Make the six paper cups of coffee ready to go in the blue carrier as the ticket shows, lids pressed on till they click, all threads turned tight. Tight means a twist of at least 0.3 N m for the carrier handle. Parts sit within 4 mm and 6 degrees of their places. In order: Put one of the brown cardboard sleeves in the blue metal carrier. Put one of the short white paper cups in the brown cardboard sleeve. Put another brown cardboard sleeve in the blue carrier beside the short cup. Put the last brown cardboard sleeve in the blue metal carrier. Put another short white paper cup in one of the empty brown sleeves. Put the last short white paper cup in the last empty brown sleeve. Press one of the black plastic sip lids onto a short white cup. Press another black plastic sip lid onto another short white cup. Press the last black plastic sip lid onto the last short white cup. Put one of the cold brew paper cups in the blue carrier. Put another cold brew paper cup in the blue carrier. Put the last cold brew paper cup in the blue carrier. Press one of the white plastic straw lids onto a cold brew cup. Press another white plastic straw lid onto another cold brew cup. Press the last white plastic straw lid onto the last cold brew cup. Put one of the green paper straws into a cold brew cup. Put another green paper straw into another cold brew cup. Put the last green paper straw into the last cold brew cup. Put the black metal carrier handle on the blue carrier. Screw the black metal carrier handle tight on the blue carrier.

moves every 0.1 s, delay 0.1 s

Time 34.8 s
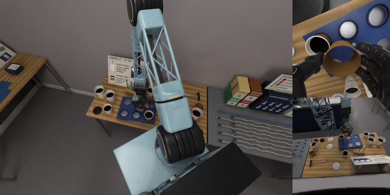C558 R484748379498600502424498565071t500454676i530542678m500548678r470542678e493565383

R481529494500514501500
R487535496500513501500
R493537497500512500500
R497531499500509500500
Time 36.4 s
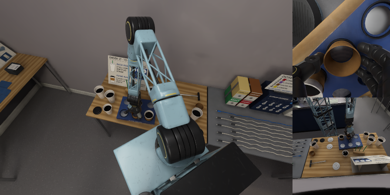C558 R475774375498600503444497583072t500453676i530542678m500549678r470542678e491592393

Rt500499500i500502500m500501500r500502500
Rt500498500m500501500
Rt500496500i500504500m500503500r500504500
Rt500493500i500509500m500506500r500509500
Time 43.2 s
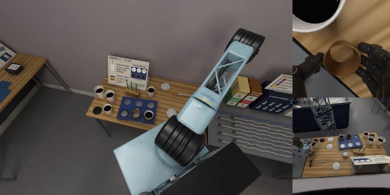C558 R623776397499600501444498583071t500453676i530543678m500548678r470543678e604596371

R499493500
R499484500
R496471500
R492464500
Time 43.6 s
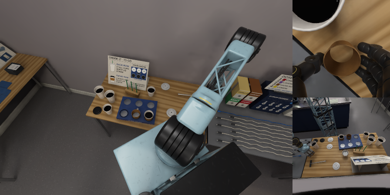C558 R623774397499600501444498583071t500453676i530543678m500548678r470543678e603593370

R485462502
R478466502
R470472503
R463479504
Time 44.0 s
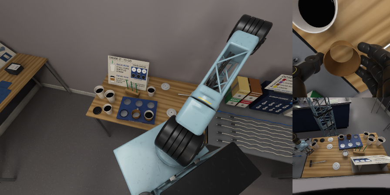C558 R616758398500600502444498583071t500453676i530543678m500548678r470543678e596576369

R455487505
R449494506
R445498506
R442500505
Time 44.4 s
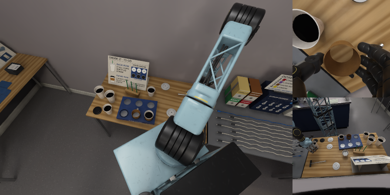C558 R601753400500600502444498583071t500453676i530543678m500548678r470543678e586572374

R441501506500500501500
R441501506
R442501506
R442500506
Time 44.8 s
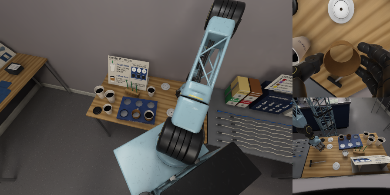C558 R574753402499600501444498583071t500453676i530543678m500548678r470543678e566570383

R442500504
R442501502
R442501499
R442501498
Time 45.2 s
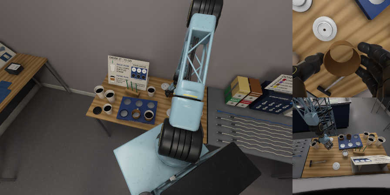C558 R554754404499600501444498583071t500453676i530543678m500548678r470543678e552570387

R442500496
R443501494
R443501492
R443501490
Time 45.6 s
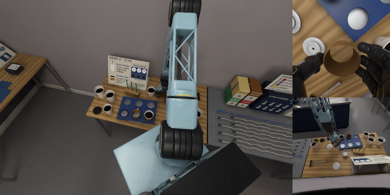C558 R528754403499600501444498583071t500453676i530543678m500548678r470543678e528569390

R443500488
R443500486
R444501485
R444501484
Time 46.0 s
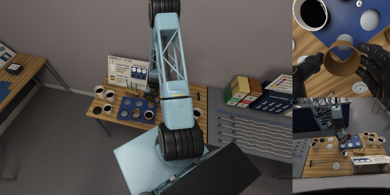C558 R505754398499600501444498583071t500453676i530543678m500548678r470543678e507569389

R444501484
R444500483
R444500483
R444500484
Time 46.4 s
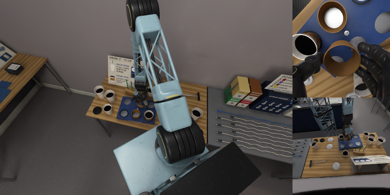C558 R485755392499600501444498583071t500453676i530543678m500548678r470543678e491570385

R443501484
R444502484
R449507484
R457513487
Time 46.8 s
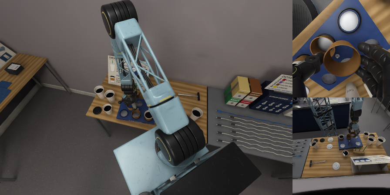C558 R463755386499600501444499583071t500453676i530543678m500548678r470543678e470570376

R469523491
R480529495
R491527497
R497520499501500501500
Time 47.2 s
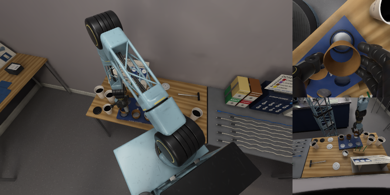C558 R448765382499600501444499583071t500453676i530543678m500548678r470543678e456581372

R499511500
hold
hold
hold
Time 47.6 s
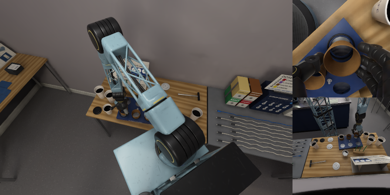C558 R448769382499600502444498583071t500453676i530543678m500548678r470543678e456584374

hold
R499505498
R496511496
R497514496
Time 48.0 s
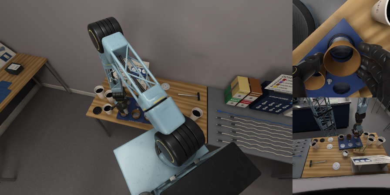C558 R447769382499600502444498583071t500453676i530543678m500548678r470543678e456585374

R498512498t500503500m500496500
R500508500t500501500m500499500
Rt500499500m500501500
Ri500501500r500501500
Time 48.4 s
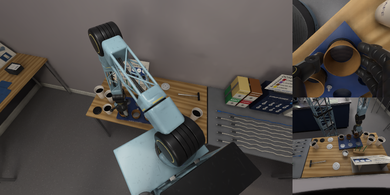C558 R446774381499600502444498583072t500453676i530543678m500548678r470543678e455590375

Rt500499500i500502500m500501500r500502500
Rt500498500m500501500
Rt500496500i500504500m500503500r500504500
Rt500493500i500509500m500506500r500509500
Rt500492500i500510500m500508500r500510500
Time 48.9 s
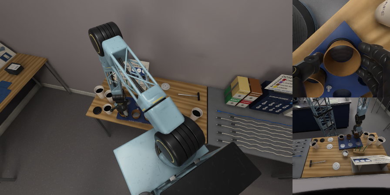C558 R446774381499600502444498583076t500451676i530545678m500550678r470545678e455590375

Ri500508500m500505500
Rm500502500
R500499500m500499500
R500493500
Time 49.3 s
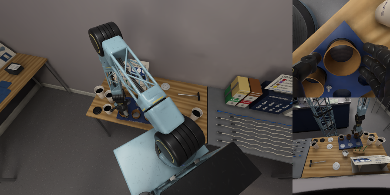C558 R446774381499600502444498583089t500444676i530554678m500557678r470554678e455590375

R501485500
R500473500500499500500m500499500
R499466500500497500500
R494467501500495499500
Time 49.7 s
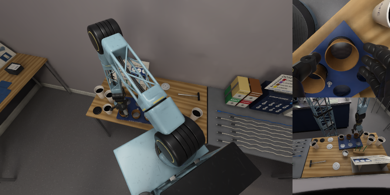C558 R447769381499600502444497583089t500443676i530555678m500556678r470554678e456584373

R487475503499493499500
R473486506499492499500
R463494509500492500500
R453498510500491500500
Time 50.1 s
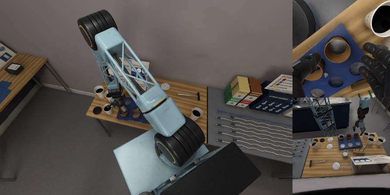C558 R441758382499600501437498577089t500443676i530555678m500555678r470554678e452575366

R449498511500490500500
R448498511500490499500
R452499510500491500500
R461502509500491500500
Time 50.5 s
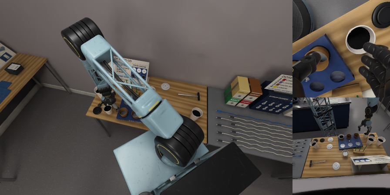C558 R422758387499600501427499568089t500443676i530555678m500555678r470554678e439578355

R472507507500493500500
R484511504500495500500
R492512501501496501500
R499508500
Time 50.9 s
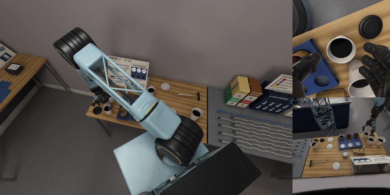C558 R409761390500600500420500560089t500443676i530555678m500555678r470554678e433585352

hold
hold
hold
R500502500
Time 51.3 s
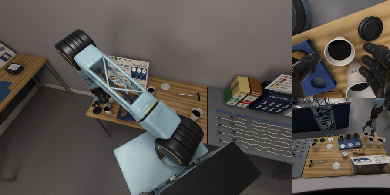C558 R409762390499600501419498559089t500443676i530555678m500555678r470554678e433585352

R502509500
R503518500
R503521500
R501518500t500502500i500498500m500498500r500498500
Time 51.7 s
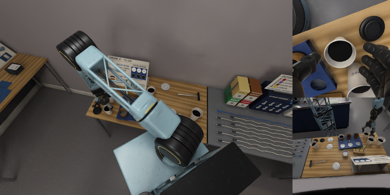C558 R409765390499600501419498559089t500443676i530555678m500555678r470554678e433588354

R500511500500500500500t500505500i500495500m500495500r500495500
R501506499t500509500i500491500m500492500r500492500
R500501500t500511500i500489500m500490500r500490500
Rt500512500i500489500m500489500r500489500
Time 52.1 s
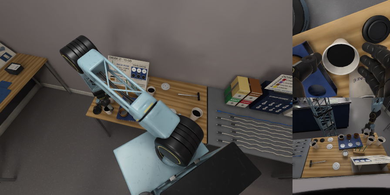C558 R410771390499600501419499559081t500447676i530550678m500551678r470550678e432593355

Rt500512500i500489500m500488500r500488500
Rt500501500i500499500m500499500r500499500
Rt500502500m500498500
Rt500502499i500503500m500497499r500503500
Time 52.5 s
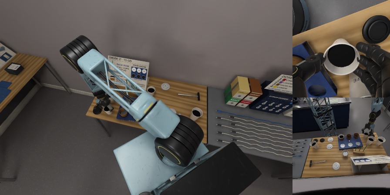C558 R410771390499600501419499559070t500453676i530540678m500546679r470540678e432593355

Rt500505499i500499500m500495499r500499500
hold
hold
R500498500
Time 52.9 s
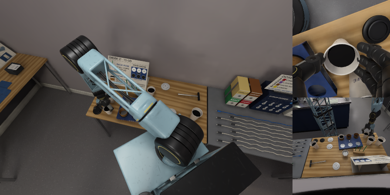C558 R410771390499600501419499559069t500454676i530541678m500546678r470541678e432593355

R500494500
R500487500m500495500
R500481500e500484493
R501480500e500484492
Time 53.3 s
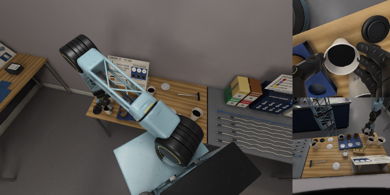C558 R410768390499600501419499559068t500455676i530540678m500546678r470540678e433589354

R501484500
R500489500
hold
hold
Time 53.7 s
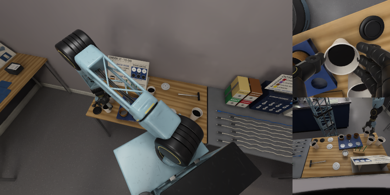C558 R410762390499600501419498559068t500455676i530540678m500546679r470540678e433585352

hold
hold
hold
hold
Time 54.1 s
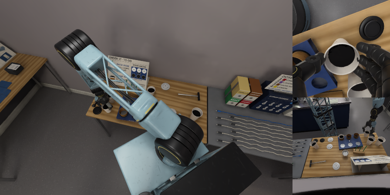C558 R410762390499600501419499559068t500455676i530540678m500546679r470540678e433585352

hold
R501494500
R501487500
R503478500
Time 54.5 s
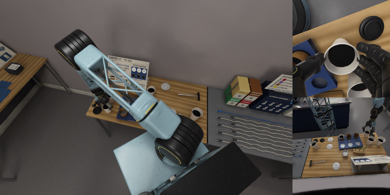C558 R410761390499600501419499559068t500455676i530540678m500546679r470540678e433585352

R505473499
R512468498
R520468498501500500500
R532472497
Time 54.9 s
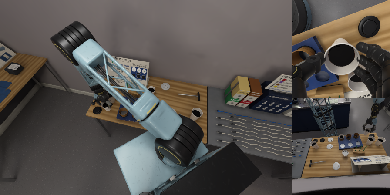C558 R412751389499600501419498559068t500455676i530540678m500546679r470540678e436575350

R541479495
R550488494500500500500
R554494493
R552497493500500500500
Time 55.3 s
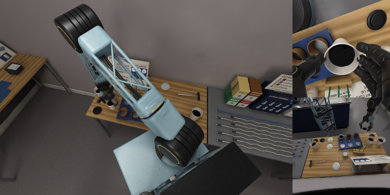C558 R430742387498600503419497559067t500455676i530540678m500546679r470540678e450562355

R545498495
R534503495500500500500
R523508497
R513511498
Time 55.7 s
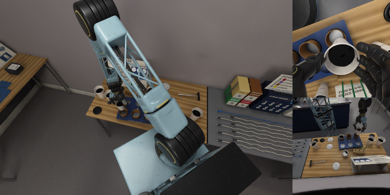C558 R445742385498600503419496559067t500455676i530540678m500546679r470540678e459560362

R506511500
R501507499
hold
hold
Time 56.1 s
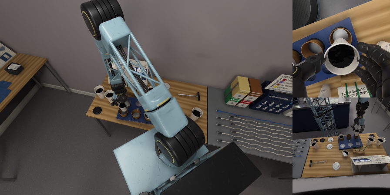C558 R449746384498600503419497559067t500455676i530540678m500546679r470540678e461563365

hold
hold
hold
hold
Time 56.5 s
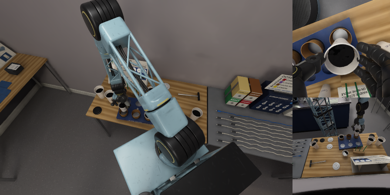C558 R449746384498600503419497559067t500455676i530540678m500546679r470540678e461563365

hold
hold
hold
hold
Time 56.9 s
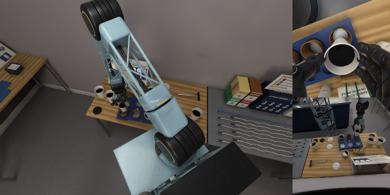C558 R449746384498600503419497559067t500455676i530540678m500546679r470540678e461563365

Rt500504500i500499500m500494499
hold
R499500499
R497503494500500501500
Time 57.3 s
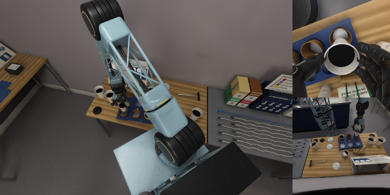C558 R449746384498600503419497559067t500455676i530539678m500545679r470540678e460563365

R495508491
R495515491500500501500
R496522494
R498529497
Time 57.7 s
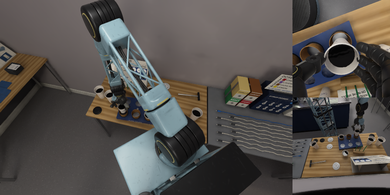C558 R447751381497600503419496559067t500455676i530539678m500545679r470540678e459568368

R500532499
R501531500
R501527500
R500520500
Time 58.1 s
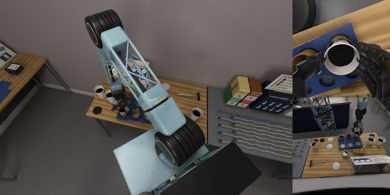C558 R446763381497600503419496559067t500455676i530539678m500545679r470540678e458580373

R500513500t500502500m500497500
R500505500t500501500m500499500
R501502499t500499500i500501500m500501500r500501500
hold
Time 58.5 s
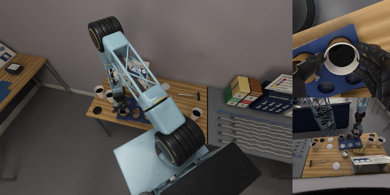C558 R446768381497600503419496559068t500455676i530539678m500546679r470540678e457584374

Rt500499500i500502500m500501500r500502500
Rt500498500i500502500m500501500r500502500
Rt500495500i500505500m500504500r500505500
Rt500491500i500510500m500508500r500510500
